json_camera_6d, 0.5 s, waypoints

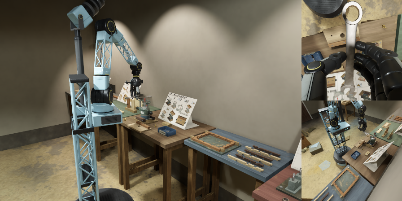R -134 -38 2003, -1 96 29, -36 -28 89, 17, tips 0 -24 175, 30 15 177, 0 16 178, -30 16 178. Base. Camera 1564, -1 -97 -23
{"arm": {"position": [-0.134, -0.038, 2.003], "rotation": [-0.934, 0.093, -0.346, -0.358, -0.279, 0.891], "gripper": 0.017, "thumb": [0.000, -0.024, 0.175], "index": [0.030, 0.015, 0.177], "middle": [0.000, 0.016, 0.178], "ring": [-0.030, 0.016, 0.178]}, "base": [0.000, 0.000, 0.000]}

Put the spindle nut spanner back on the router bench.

{"arm": {"position": [0.041, -0.033, 1.895], "rotation": [-0.884, 0.116, -0.454, -0.468, -0.253, 0.847], "gripper": 0.002, "thumb": [0.000, -0.003, 0.167], "index": [0.030, 0.003, 0.173], "middle": [0.000, 0.005, 0.174], "ring": [-0.030, 0.004, 0.174]}, "base": [0.000, 0.000, 0.000]}
